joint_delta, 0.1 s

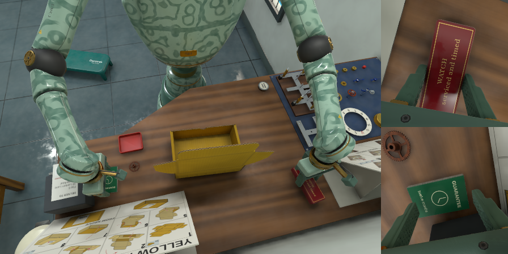R joints 55 35 -59 64 90 -101 -36, 529 -314 40, -3 -1 -100, 100 0 -3, 77. L joints 50 28 -40 56 63 -87 50, 603 346 44, 27 8 -96, 21 -98 -2, 51. Torso joints 430. Base. Camera 709 -75 757, -43 7 -90, 12 99 2

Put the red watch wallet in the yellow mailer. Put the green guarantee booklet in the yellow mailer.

R507505501513513481514461 L503506505520511473515490 B500500500
